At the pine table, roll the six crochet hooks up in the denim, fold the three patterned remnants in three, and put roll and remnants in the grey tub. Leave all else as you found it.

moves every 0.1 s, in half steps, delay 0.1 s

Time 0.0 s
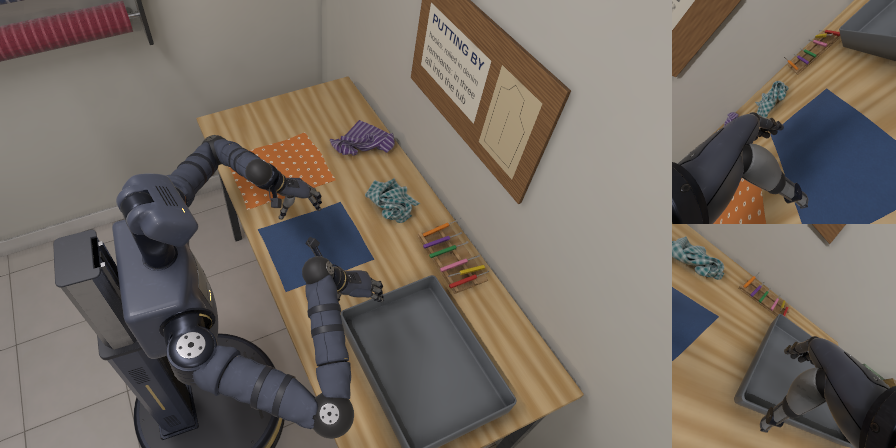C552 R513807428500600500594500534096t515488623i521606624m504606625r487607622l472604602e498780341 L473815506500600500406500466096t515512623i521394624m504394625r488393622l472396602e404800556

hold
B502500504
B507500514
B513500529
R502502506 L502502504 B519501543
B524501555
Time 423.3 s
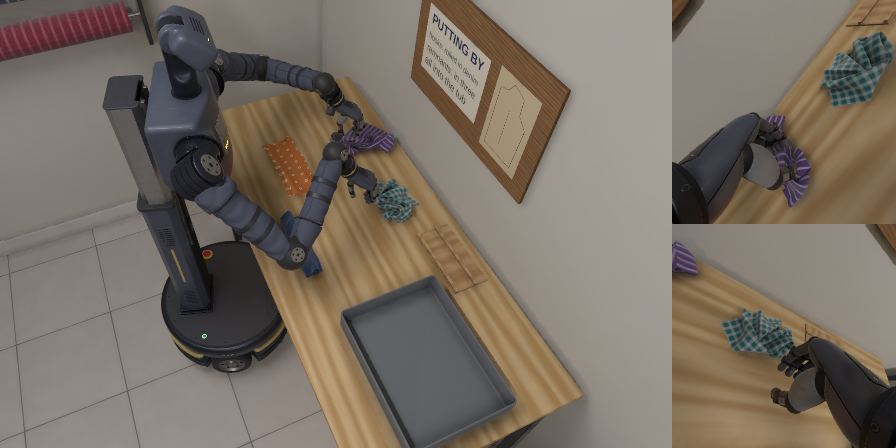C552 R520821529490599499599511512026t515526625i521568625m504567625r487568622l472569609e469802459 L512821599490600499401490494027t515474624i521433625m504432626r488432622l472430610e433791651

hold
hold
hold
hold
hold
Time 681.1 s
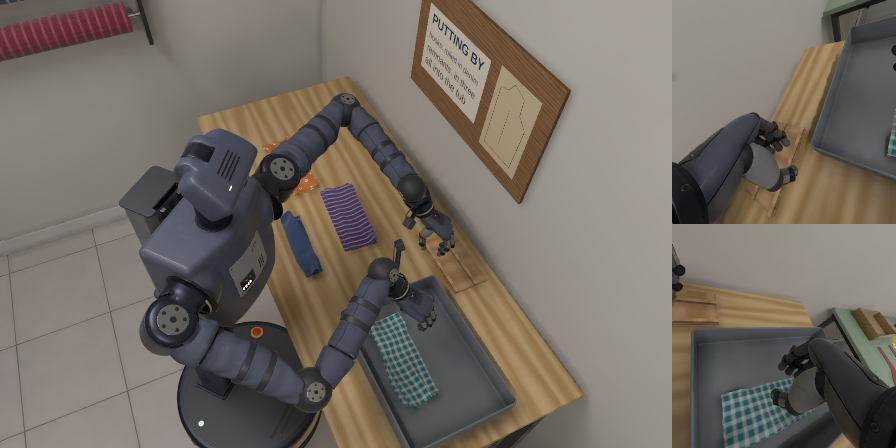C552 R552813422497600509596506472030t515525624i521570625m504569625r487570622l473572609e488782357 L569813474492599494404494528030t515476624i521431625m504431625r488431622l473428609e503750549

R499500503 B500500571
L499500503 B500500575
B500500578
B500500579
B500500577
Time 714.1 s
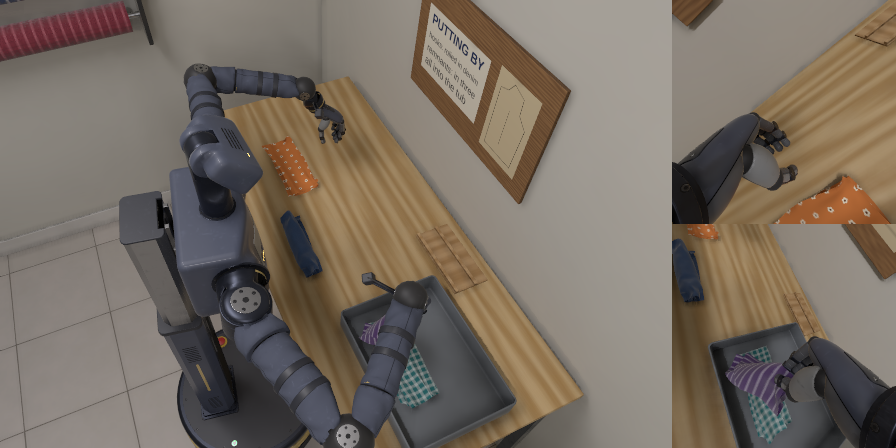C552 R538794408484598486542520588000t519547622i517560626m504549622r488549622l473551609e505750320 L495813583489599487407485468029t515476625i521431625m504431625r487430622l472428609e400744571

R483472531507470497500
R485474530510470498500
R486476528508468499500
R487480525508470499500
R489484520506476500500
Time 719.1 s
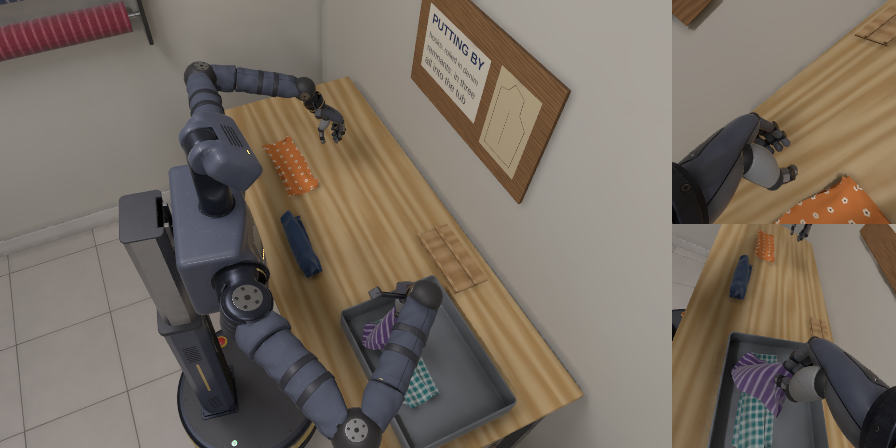C552 R540795407491598482504519598000t519547622i517560626m504549622r488549622l473551609e509751323 L495813583489599487407485468029t515476625i521431625m504431625r487430622l472428609e401742571

R518524475494506500500
R518526475494508500500
R518526475494512500500
R518524475494514500500e497494497
R518524475492514501500
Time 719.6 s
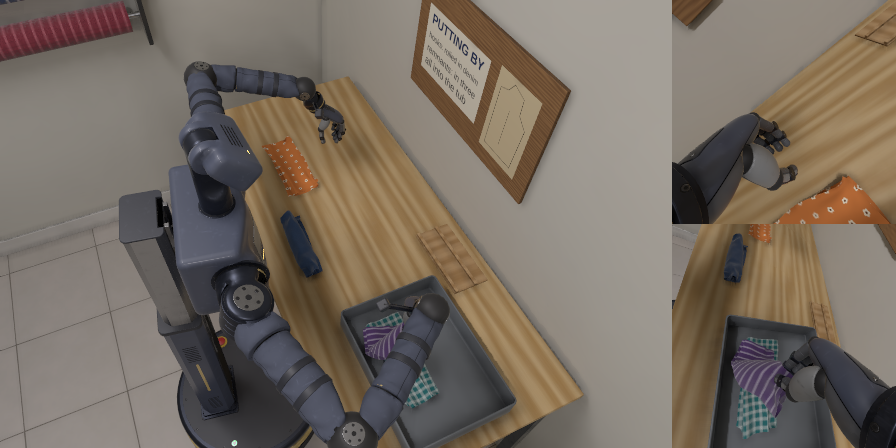C552 R545802400489597477511524596000t519547622i517560626m504549622r488549622l473551609e507753321 L495813583489599487407485468029t515476625i521431625m504431625r487430622l472428609e401742571

R518522475494514500500
R514520481496512500500
R509516485496508500500
hold
R501502497500502500500
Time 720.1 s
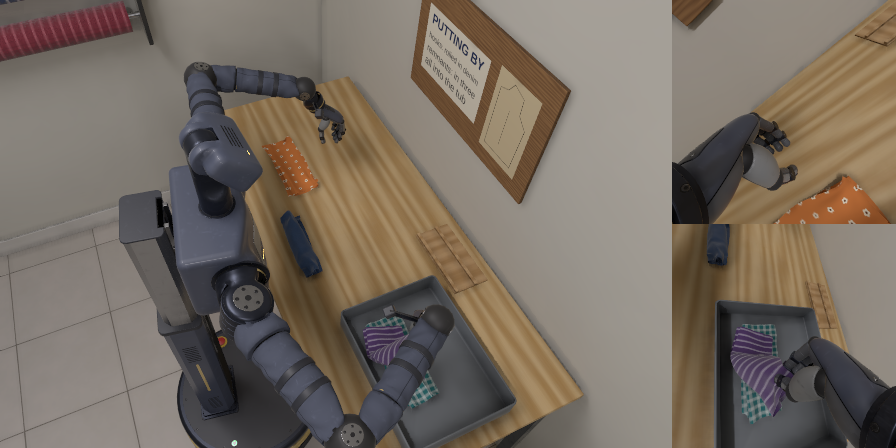C552 R549808394486595473522529593000t519547622i517560626m504549622r488549622l473551609e506753320 L495813583489599487407485468029t515476625i521431625m504431625r487430622l472428609e401743571

hold
hold
hold
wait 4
R506502493498506501500
R511506485496514502500
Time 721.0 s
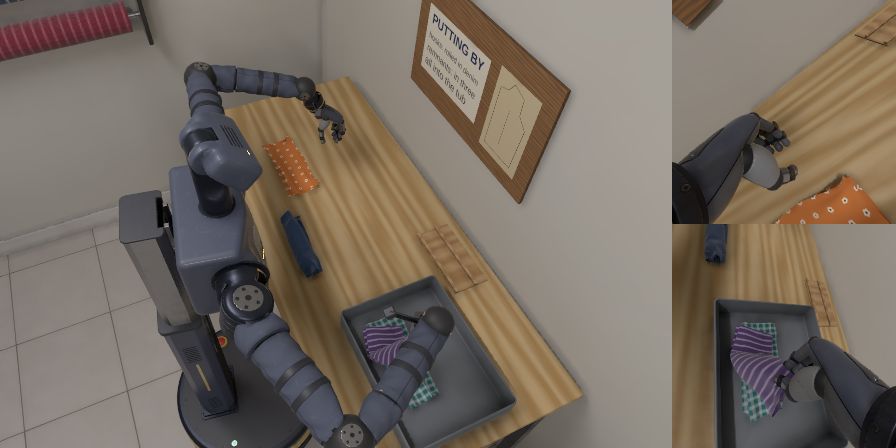C552 R549808394485595473523529593000t519547622i517560626m504549622r488549622l473551609e506753320 L495813583489599487407485468029t515476625i521431625m504431625r487430622l472428609e401743571

R518512475496522502500
R523514471496528502500
R522514469496532502500
R520514470496532502500
R516512472496532502500
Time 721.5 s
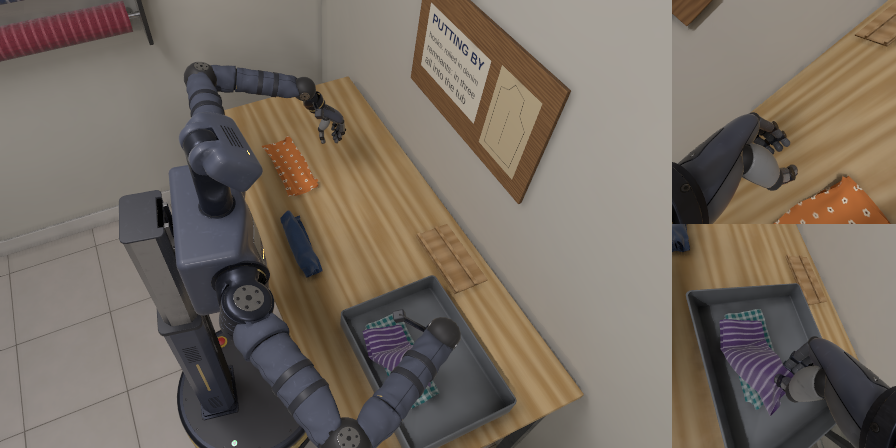C552 R554811387477594475544533584000t519547622i517560626m504549622r488549622l473551609e504753319 L495813583489599487407485468029t515476625i521431625m504431625r487430622l472428609e401743571

R513512475496532502500
R512512476496532502500
R510510476497530503500
R508510477497530503500
R506510478497532503500
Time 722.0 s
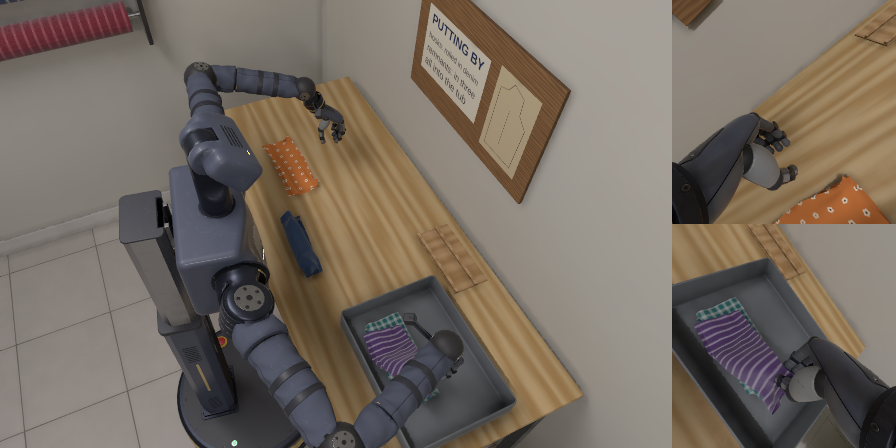C552 R557815380468593480565537566000t519547622i517560626m504549622r488549622l473551609e502753317 L495813583489599487407485468029t515476625i521431625m504431625r487430622l472428609e401743571

R507510480494532502500
R505510481494532502500
R504510483497530503500
R503508486499530503500
R498506486499532503500
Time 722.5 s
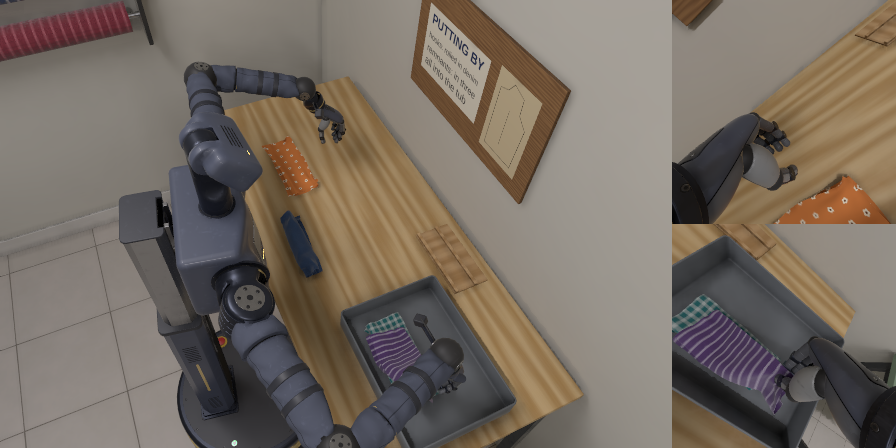C552 R558817375460591488581541543000t519547622i517560626m504549622r488549622l473551609e500753316 L495813583489599487407485468029t515476625i521431625m504431625r487430622l472428609e401743571

R494506485499532503500
R491508484499532503500
R490508487499530503500
R489506489500524504500
R492502492499518503500
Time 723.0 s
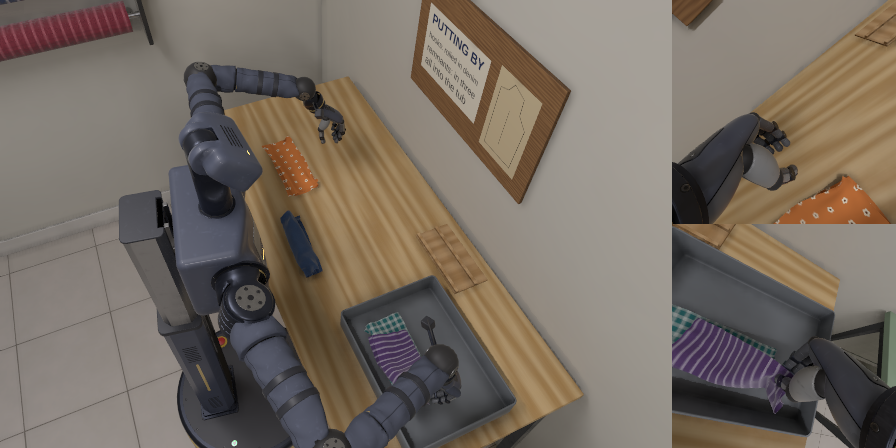C552 R556819372456590500588543518000t519547622i517560626m504549622r488549622l473551609e497753314 L495813583489599487407485468029t515476625i521431625m504431625r487430622l472428609e401743571

hold
hold
R500500500
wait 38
R499502498499502507500e509496505
R499504498498502516500
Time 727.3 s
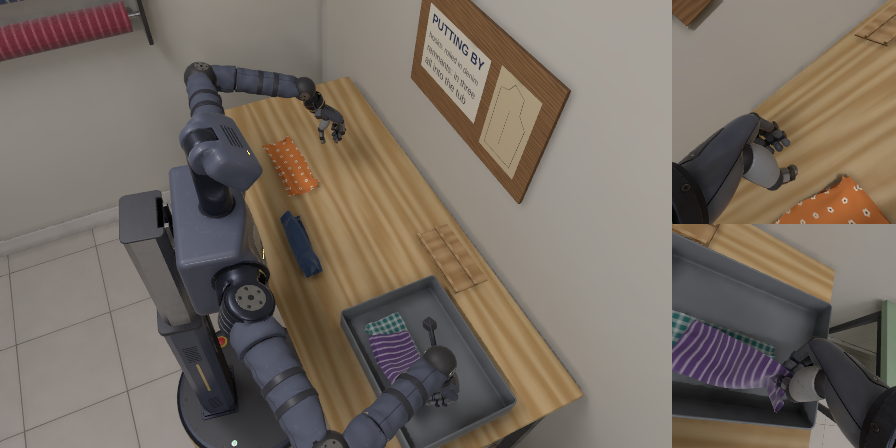C552 R555819371455589502589544512000t519547622i517560626m504549622r488549622l473551609e496753313 L495813583489599487407485468029t515476625i521431625m504431625r487430622l472428609e401743571

R499504498497500523500
R498508496497500529500
R498508496496500532500
R497508497494500533500
R497506497494500533500
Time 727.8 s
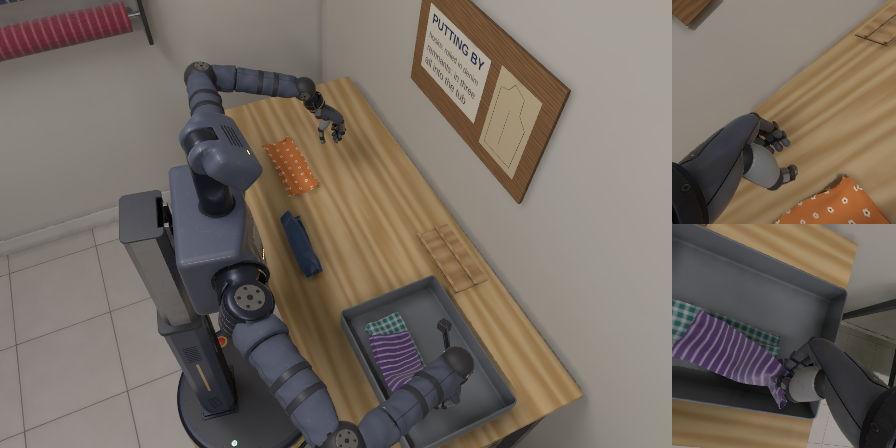C552 R554821370436577500577563510000t519547622i517560626m504549622r488549622l473551609e503754319 L495813583489599487407485468029t515476625i521431625m504431625r487430622l472428609e401742571

R498506496495500530500
R499506498497498525500
R497504499499498518500
R497502499498500510500
hold
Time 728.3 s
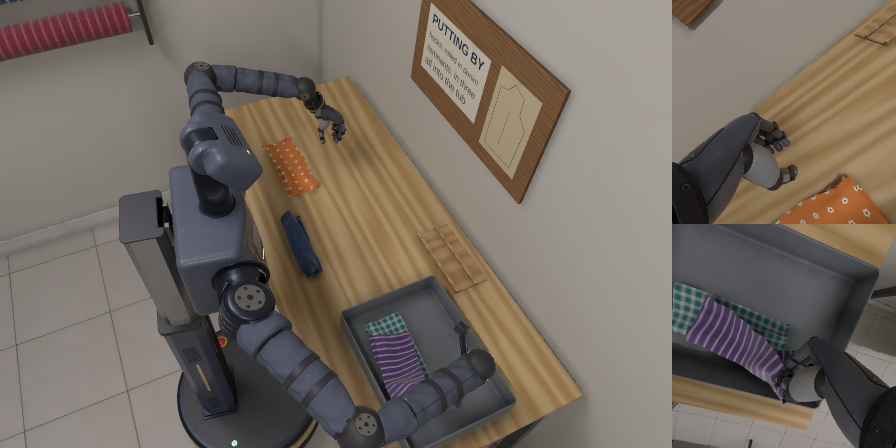C552 R553822370419558497558581508000t519547622i517560626m504549622r488549622l473551609e512757327 L495813583489599487407485468029t515476625i521431625m504431625r487430622l472428609e401742571

hold
hold
hold
R494504502501502497500
R488508507501504497500
R483512511501508497500
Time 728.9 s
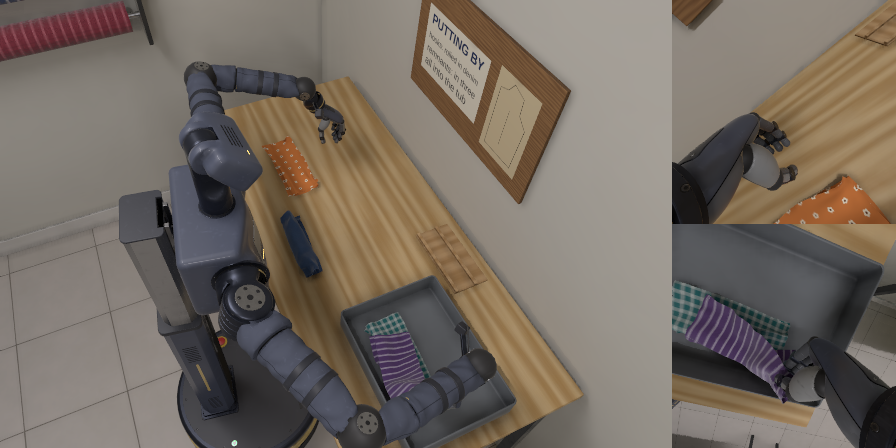C552 R552822370419558498558581507000t519547622i517560626m504549622r488549622l473551609e511757326 L495813583489599487407485468029t515476625i521431625m504431625r487430622l472428609e401742571

R484514513500510496500
R487514510500510494500
R492512508500510494500
R502510506500506496500
R510508504500502496500e503496503
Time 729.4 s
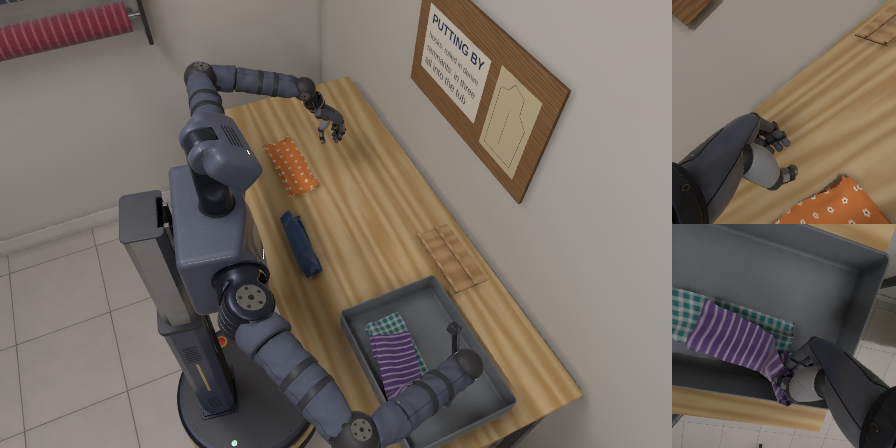C552 R549826373422562504562578503000t519547622i517560626m504549622r488549622l473551609e508758323 L495813583489599487407485468029t515476625i521431625m504431625r487430622l472428609e401742571

R520508507500502496500e510496509
R525508509500500496500
R525506509500500496500
R525506507500500496500
R525506507500498496500
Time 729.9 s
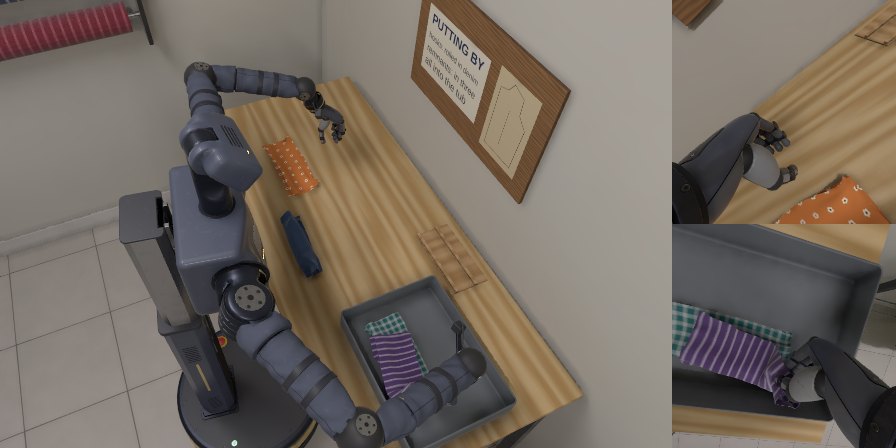C552 R554828375424565505565576502000t519547622i517560626m504549622r488549622l473551609e511758326 L495813583489599487407485468029t515476625i521431625m504431625r487430622l472428609e401743571

R523506508500496496500
R522506506500496496500
R522504506500496496500
R523504503500496496500
R523504503500498496500
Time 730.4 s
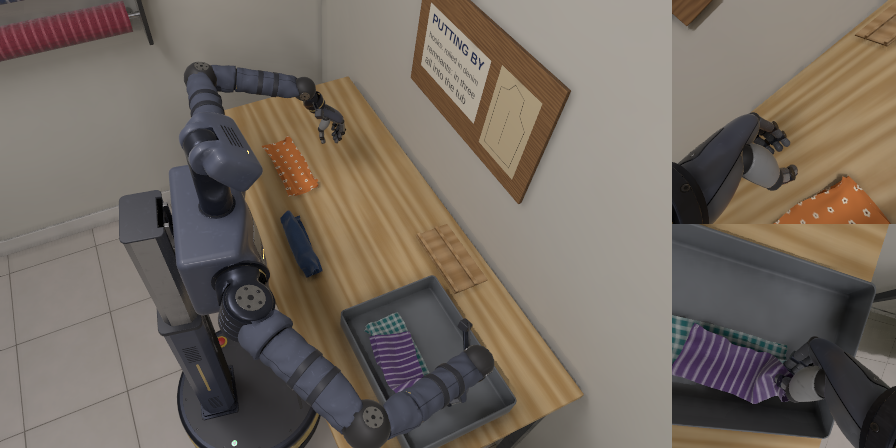C552 R561830377426568503568573504000t519547622i517560626m504549622r488549622l473551609e515760330 L495813583489599487407485468029t515476625i521431625m504431625r487430622l472428609e401743571

R519502503501498497500
R514502503499498498500
hold
hold
hold
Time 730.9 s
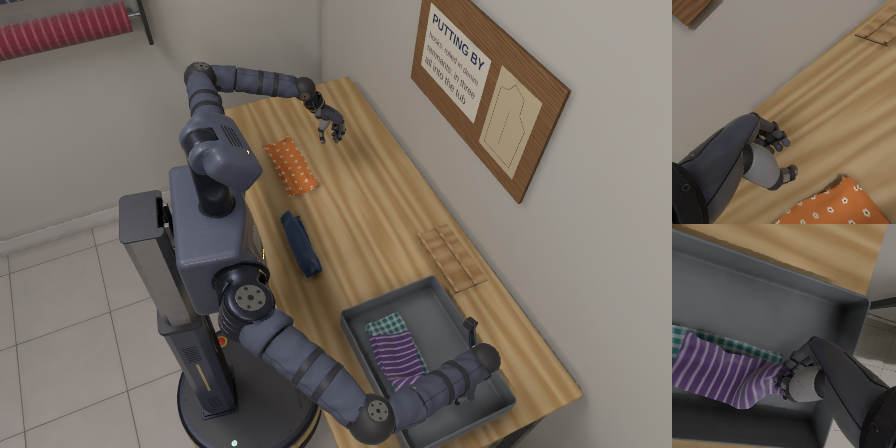C552 R565830377428569502569572505000t519547622i517560626m504549622r488549622l473551609e517760333 L495813583489599487407485468029t515476625i521431625m504431625r487430622l472428609e401743571

hold
hold
R504496498502498499500
R508494499500494500500
R512492497500492500500
R514490496500490500500
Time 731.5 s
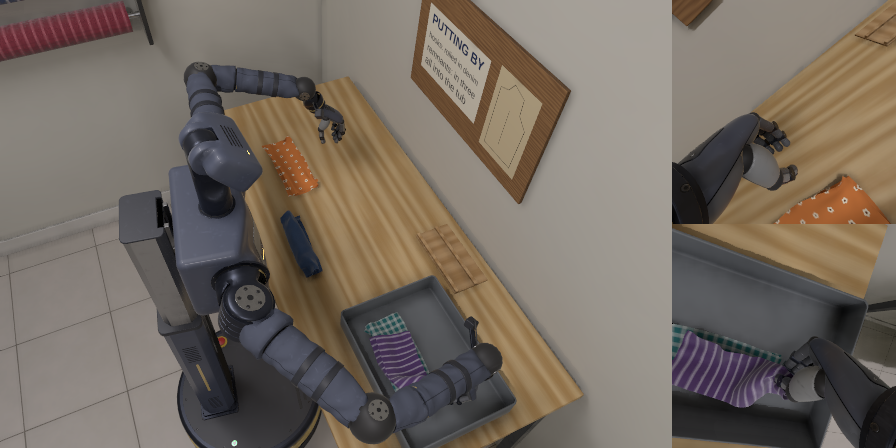C552 R566829377428569500569572508000t519547622i517560626m504549622r488549622l473551609e517760333 L495813583489599487407485468029t515476625i521431625m504431625r487430622l472428609e401743571

R516492498500488500500
R516496498500488500500
R518498497500488500500
R518500497500490500500
R514500496500492500500
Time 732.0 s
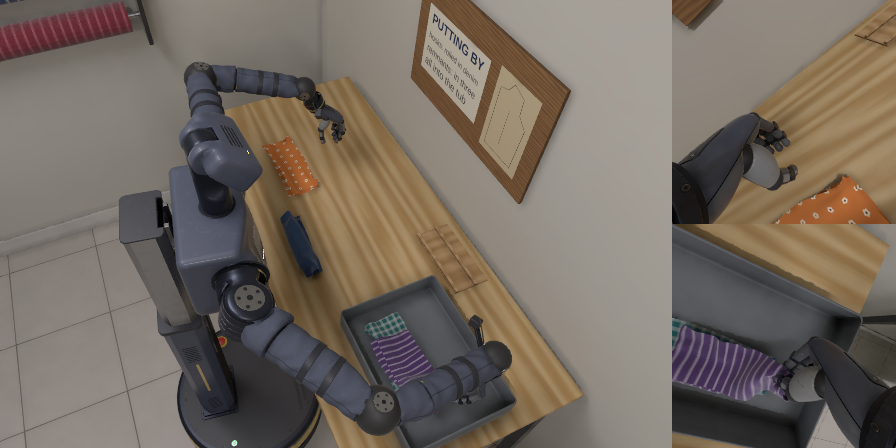C552 R571828376428569492568572515000t519547622i517560626m504549622r488549622l473551609e520760337 L495813583489599487407485468029t515476625i521431625m504431625r487430622l472428609e401743571

R510500498500494500500
R506500500
hold
hold
hold
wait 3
